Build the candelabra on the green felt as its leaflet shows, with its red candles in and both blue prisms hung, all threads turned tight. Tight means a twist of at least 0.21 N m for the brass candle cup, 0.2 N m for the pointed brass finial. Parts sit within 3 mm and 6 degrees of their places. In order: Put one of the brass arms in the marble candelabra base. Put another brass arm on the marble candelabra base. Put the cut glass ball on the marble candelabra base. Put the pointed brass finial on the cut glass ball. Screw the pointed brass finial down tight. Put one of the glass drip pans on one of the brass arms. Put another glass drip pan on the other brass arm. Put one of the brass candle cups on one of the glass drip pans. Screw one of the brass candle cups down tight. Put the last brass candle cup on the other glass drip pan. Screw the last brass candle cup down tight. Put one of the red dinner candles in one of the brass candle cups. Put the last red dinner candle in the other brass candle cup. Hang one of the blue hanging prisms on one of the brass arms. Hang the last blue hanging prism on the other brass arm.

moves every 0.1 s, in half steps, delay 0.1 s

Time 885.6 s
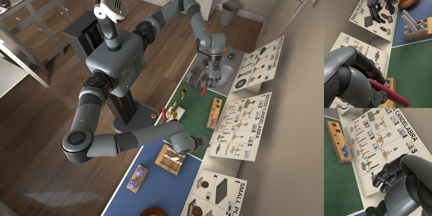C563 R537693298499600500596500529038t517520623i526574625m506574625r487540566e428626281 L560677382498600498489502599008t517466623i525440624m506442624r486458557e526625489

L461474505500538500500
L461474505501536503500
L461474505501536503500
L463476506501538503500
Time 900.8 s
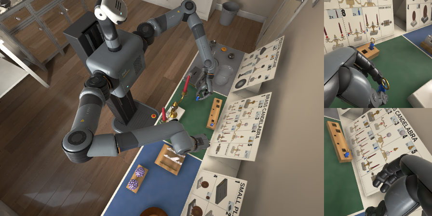C563 R537693298499600501596500529038t517520623i526574625m506574625r487540566e428627281 L557722388438570464437482575003t516468623i525442625m506455564r486457556e532639485

L450494561498512504500
L455500539500510504500
L459506515501506503500
L464510498500504500500
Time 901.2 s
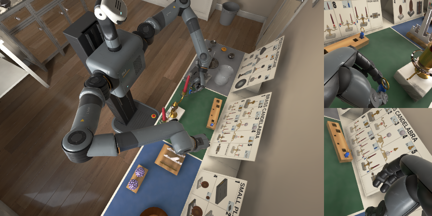C563 R537693299499600500596500529038t517520623i526574625m506574625r487540566e428627281 L546721399434569469443481580003t516468623i525442625m506455564r486457556e524636495

L471510487
L481508488
hold
hold
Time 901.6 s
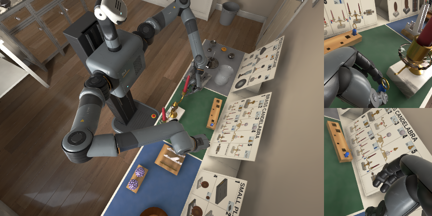C563 R537693298499600500596500529038t517520623i526574625m506574625r487540566e428627281 L541723397434569470444481581003t516468623i525442625m506455564r486457556e524637495

hold
L501500498502498501500
L499500497502496501500t503492498
L498498495502494501500
L498498495502494501500
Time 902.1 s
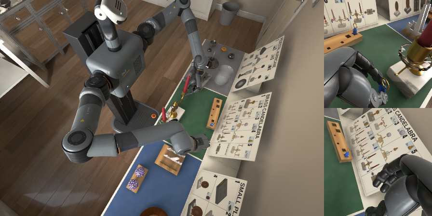C563 R537693298499600500596500529038t517520623i526574625m506574625r487540566e428627281 L541723397434569469443481580003t516468623i525442625m506455564r486457556e524636495

L495498496503494499500
L495498496503492499500
L498498495502490501500
L496498494504492502500
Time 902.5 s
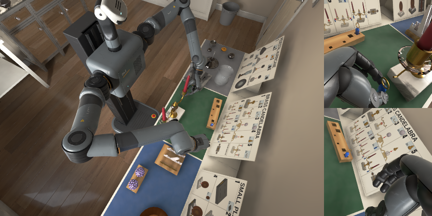C563 R537693298499600500596500529038t517520623i526574625m506574625r487540566e428627281 L540722396436569467439479576004t517468623i525442625m506455564r486457556e523635495

L493498491502494501500
L490500487
L490502487
L490502487
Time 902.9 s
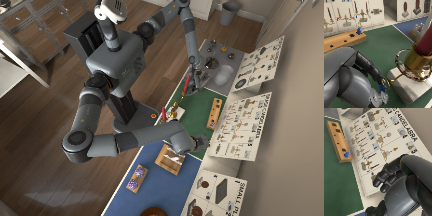C563 R537693298499600500596500529038t517520623i526574625m506574625r487540566e428627281 L539722393437569465435478573004t517468623i525442625m506455564r486457556e523635495

L491504490
L493506491
L495506491
L496506494e507492490
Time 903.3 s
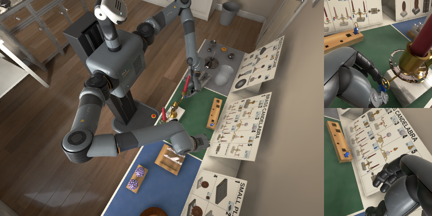C563 R537693298499600500596500529038t517520623i526574625m506574625r487540566e428627281 L537723391436569465436478573004t517468623i525442625m506455564r486457556e525635494

L496508494e506494492
L498506495
L498506499
L500504500
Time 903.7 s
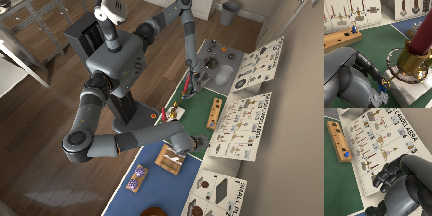C563 R537693298500600500596500529038t517520623i526574625m506574625r487540566e427627281 L536725389436569465436478573004t517468623i525442625m506455564r486457556e526635492

L500504500
hold
hold
Lt501494498i499505498
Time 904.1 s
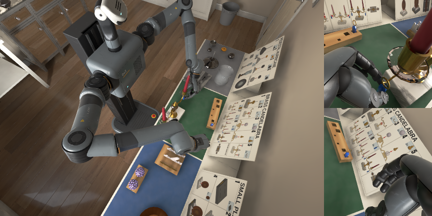C563 R537693298500600500596500529038t517520623i526574625m506574625r487540566e427627281 L536725389437569465436478573004t517468623i525442625m506455564r486457556e526635491

Lt501498500i500502500
Lt500501500i500499500
Lt500501500i500499500
Lt500502500i500498500
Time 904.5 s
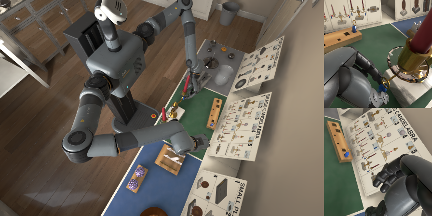C563 R537693298500600500596500529038t517520623i526574625m506574625r487540566e427627281 L536725390437569465436478573005t517469624i525441625m506455564r486457556e526635491

Lt500502500i500498500
Lt500504500i500496500
Lt500503500i501495500m500501503r500501503
Lt500501500m500501507r500502506
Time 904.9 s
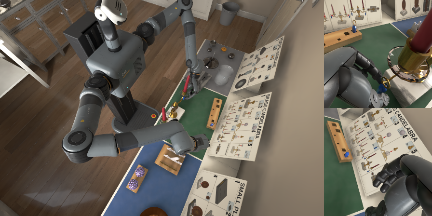C563 R537693298499600500596500529038t517520623i526574625m506574625r487540566e427627281 L536726390436569465436478573009t517472624i525438625m506455564r486457556e527635491

Lm500502507r500503506
Lm500500507r500502506
Lm500500505r500501505
hold
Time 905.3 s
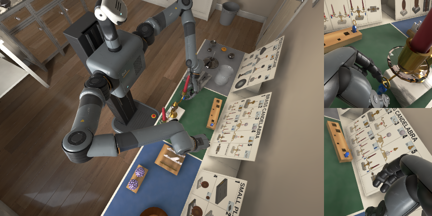C563 R537693298500600500596500529038t517520623i526574625m506574625r487540566e427627281 L536725390436569465436478573011t517473624i525434625m506457571r487460563e527635491

hold
L508488506t499502500i500498500
L521476511
L533468514
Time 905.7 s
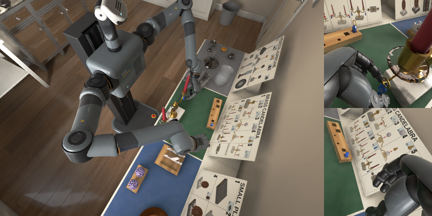C563 R537693298499600500596500529038t517520623i526574625m506574625r487540566e427627281 L537725390437569465436478573012t517473624i525434625m506456574r487460566e526635492

L542464509503500499500t500501500
L552476485504498495500
L559492458506494492500
L567502435505494489500e546498439
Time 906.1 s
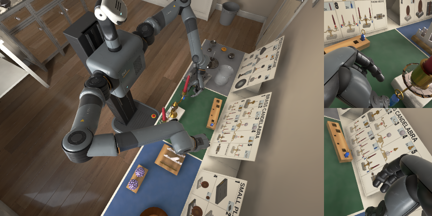C563 R537693299500600500596500529038t517520623i526574625m506574625r487540566e428627281 L546718391438570465435478572014t517475624i525432625m506456574r487460566e525634492

L573506427506492487500
L575506426508492486500
L575506426506492485500
L575506426506492485500e533494412
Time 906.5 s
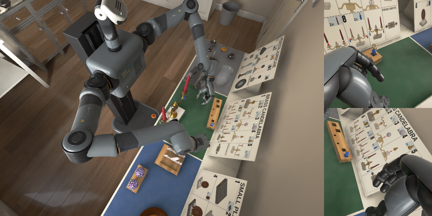C563 R537693298499600500596500529038t517520623i526574625m506574625r487540566e428627281 L562719376445577466430480568014t517475624i525432625m506456574r487460566e535634478

L574508425506490485500e529496408
L574506425507490483500e523504412
L569508431506492485500e517508416
L551514441505494489500e511510424
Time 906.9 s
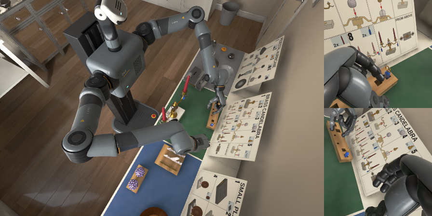C563 R537693298499600500596500529038t517520623i526574625m506574625r487540566e428627281 L579721360455583468424484563014t517475624i525432625m506456574r487460566e542635459

L533522453504496491500
L513528471
L498526484499498497500
L496516494
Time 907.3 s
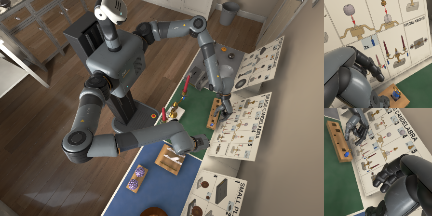C563 R537693298499600500596500529038t517520623i526574625m506574625r487540566e428627281 L587725350461587469422486561014t517475624i525432625m506456574r487460566e543638446

L498504499
hold
hold
L497506497
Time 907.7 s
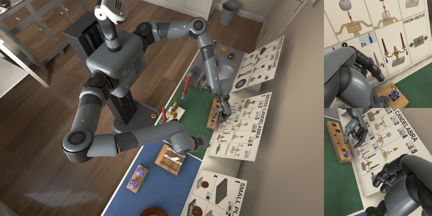C563 R537693298500600500596500529038t517520623i526574625m506574625r487540566e428627281 L586727349461587468421487560014t517475624i525432625m506456574r487460566e543639445

L494514493
L489524489
L488530488498498499500
L485532489
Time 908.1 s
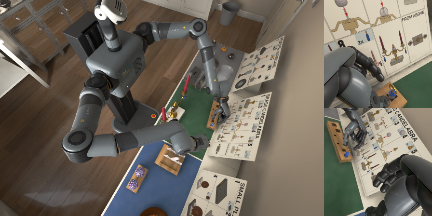C563 R537693298500600500596500529038t517520623i526574625m506574625r487540566e428627281 L585730348461587468421487560014t517475624i525432625m506456574r487460566e544640443

L485528489
L491524492e497498472
L495516496e498496475
L497508497e498498488
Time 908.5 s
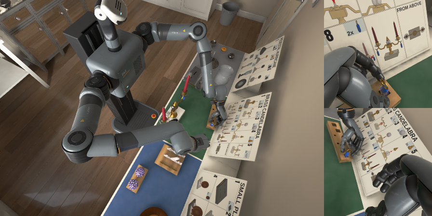C563 R537693298499600500596500529038t517520623i526574625m506574625r487540566e428627281 L582737345462586468421488560014t517475624i525432625m506456574r487460566e543640437

L498502499e499498497
hold
hold
Lt500497500i500503500
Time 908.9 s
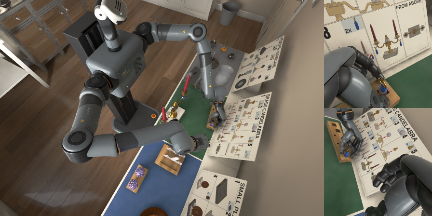C563 R537693298500600500596500529038t517520623i526574625m506574625r487540566e428627281 L582737345462586467421488560014t517475624i525432625m506456574r487460566e543640436

Lt500494500i499505500
Li499506500
Lt500495500i499506500
Lt500496500i499506500
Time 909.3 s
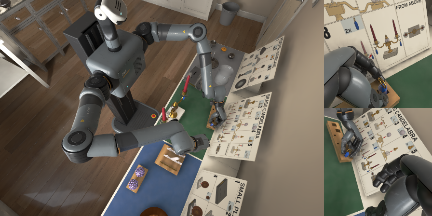C563 R537693298499600500596500529038t517520623i526574625m506574625r487540566e428627281 L581738345462587467421488560007t517470624i525437625m506456574r487460566e543639436

Lt500496500i499506500
Lt501498499i500503499
Lt501494498i500506497m500500499r500500499
Lt501492497i499508496m500500497r500500497
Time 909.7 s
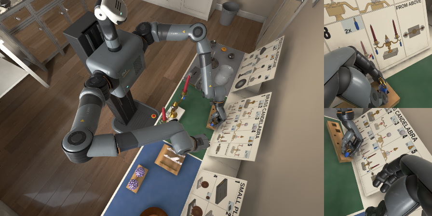C563 R537693298500600500596500529038t517520623i526574625m506574625r487540566e428627281 L581737345462587467421488560004t517469624i525441625m506456574r487460566e543639436

hold
Lt501492498m500500497r500500497
Lt502492498m500500497r500500497
Lm500500497r500500497
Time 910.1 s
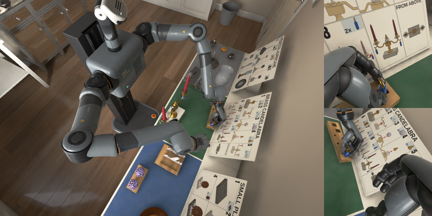C563 R537693298499600500596500529038t517520623i526574625m506574625r487540566e428627281 L581738345462587467421488560003t516468623i525441624m506456571r487460563e543640436

L500498500
L500488500m500500497r500500497
L500476500
L500468500
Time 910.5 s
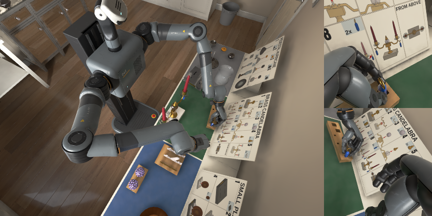C563 R537693298499600500596500529038t517520623i526574625m506574625r487540566e428627281 L581736345462586467421488560003t516468623i525441624m506456567r487460559e543639436

L500464500m500500497r500499498
L497458501
L497452507
L491444522m500499499r500498499
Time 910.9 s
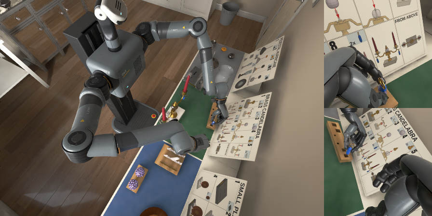C563 R537693298499600500596500529038t517520623i526574625m506574625r487540566e428627281 L581728345462586467421488560003t516468623i525441624m506456564r487459557e543635439

L483442539
L476432551
L471426562503500499500e473436567
L470420565e467442577
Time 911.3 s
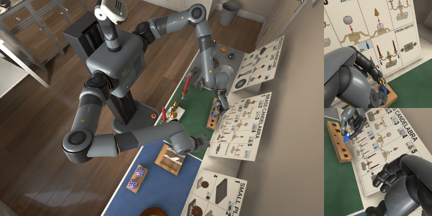C563 R537693298499600501596500529038t517520623i526574625m506574625r487540566e428627281 L577714354462586467421488560003t516468623i525441624m506455564r486457556e540624449

L469418567e466460590
L469418567e462472595
L469420567e458484593
L469420567e452494592
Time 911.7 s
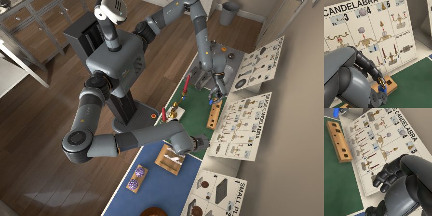C563 R537693298499600501596500529038t517520623i526574625m506574625r487540566e428627281 L571696368463587467420488559003t516468623i525441624m506455564r486457556e532613467

L470418565e449500589
L469420563
L471426562
L477436553
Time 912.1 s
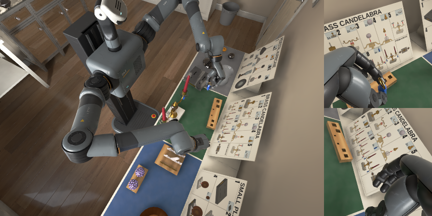C563 R537693298499600501596500529038t517520623i526574625m506574625r487540566e428627281 L564679382463587467420488559003t516468623i525441624m506455564r486457556e521613487

L481448544
L487462531t503492498i499507498
L491474520
L495486511
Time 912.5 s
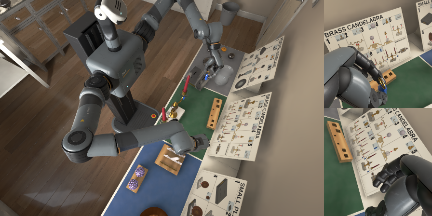C563 R537693298499600501596500529038t517520623i526574625m506574625r487540566e428627281 L560669390462586467421488560003t516468623i525441625m506455564r486457556e513618497

hold
L500498500
hold
hold
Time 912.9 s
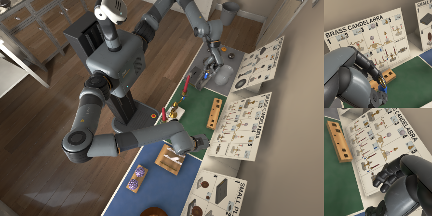C563 R537693298499600500596500529038t517520623i526574625m506574625r487540566e428627281 L559667391462586467421488560003t517468623i525441625m506455564r486457556e512618499

B500500495
B500500487
B500500475
R497500497 L499500497 B500500465
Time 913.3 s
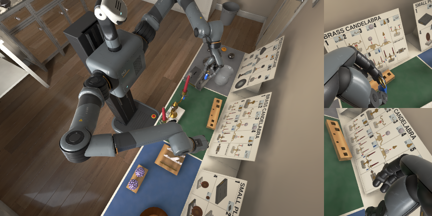C563 R535693296499600500596500527038t517520623i526574625m506574625r487540566e426627281 L559667388461586468422488562003t517468623i525441625m506455564r486457556e513618497

B500500456
B500500449
R498500499 L499500497 B500500443
B500500436
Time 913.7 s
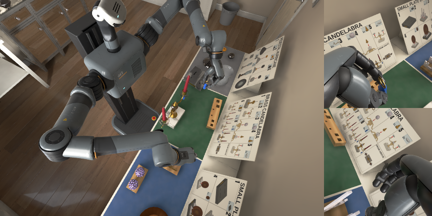C563 R518693282500600500599500514038t517520623i526574625m506574625r487540566e410627282 L555667370457586474432487572003t517468623i525441625m506455564r486457556e524618486

B500500430
R498500499 B500500425
B500500422
L498498499 B500500420
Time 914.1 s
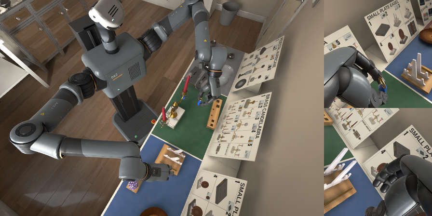C563 R489693265500600501600500492038t517520623i526574625m506574625r487540566e384627288 L544668343452586484448487585003t517468623i525441625m506455564r486457556e537618464

B500500419
B500500419
B500500420
B500500422
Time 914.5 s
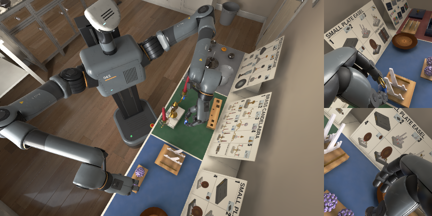C563 R452693254500600501595500468038t517520623i526574625m506574625r487540566e356627302 L524667316450586496470487595003t517468623i525441625m506455564r486457556e547618435

B500500426
B500500432
B500500438
L501500503 B501500445
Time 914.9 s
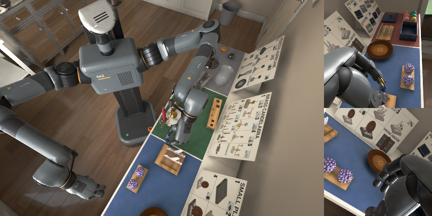C563 R418693252500600501586500449038t517520623i526574625m506574625r487540566e334627320 L502667297450586507492487599003t517468623i525441625m506455564r486457556e550618407

B501500453
L502500501 B500500462
B500500470
R504498502 B500500479
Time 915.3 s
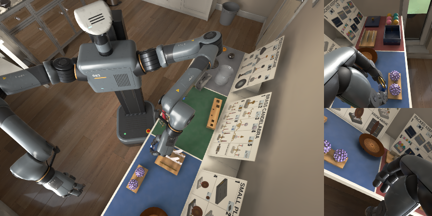C563 R397693255500600501578500437038t517520623i526574625m506574625r487540566e322627335 L486667288452587514505487599003t517468623i525441625m506455564r486457556e549618389

L504500502 B500500489
hold
R503500499
hold
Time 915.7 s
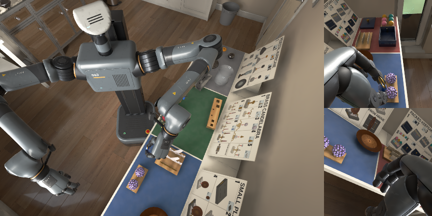C563 R393693256500600501576500435038t517520623i526574625m506574625r487540566e319627339 L483667286452586515508487599003t517468623i525441625m506455564r486457556e548618384

hold
hold
L499500502500506500500
L500500504500512500500
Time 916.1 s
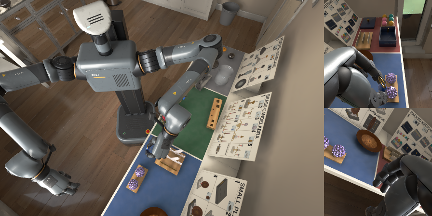C563 R393693255500600501576500435038t517520623i526574625m506574625r487540566e319627338 L483667287452586515509487599003t517468623i525441625m506455564r486457556e548618384

L501500507502516501500
L501500509502522501500
L501500513502530501500
L500498515504534502500
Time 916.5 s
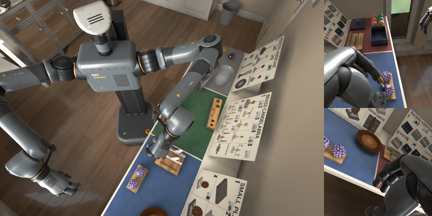C563 R393693256500600501576500435038t517520623i526574625m506574625r487540566e319627338 L483668288455586522523487597003t517468623i525441625m506455564r486457556e548618383

L501498513503536503500
L501498513501536503500
L500500515501538503500
L500500515502538501500
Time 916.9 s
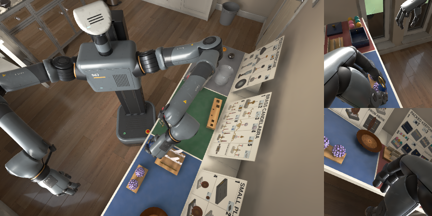C563 R393693255500600501576500435038t517520623i526574625m506574625r487540566e319627338 L484667292461586534548487587003t517468623i525441625m506455564r486457556e547616379

L502500516504538502500e488488471
L500498515504536502500e487488470
L500498515502536501500e487492470
L499500517502538501500e487494470
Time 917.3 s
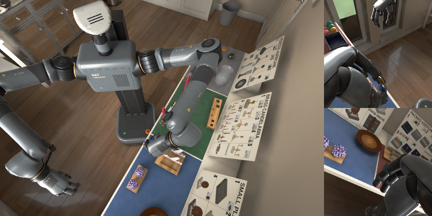C563 R393693255500600501576500435038t517520623i526574625m506574625r487540566e319627338 L484667296472585545570486570003t517468623i525441625m506455564r486457556e544614373

L499500517504538502500
L500500515504536502500
L500504515501536503500
L502508516502538501500
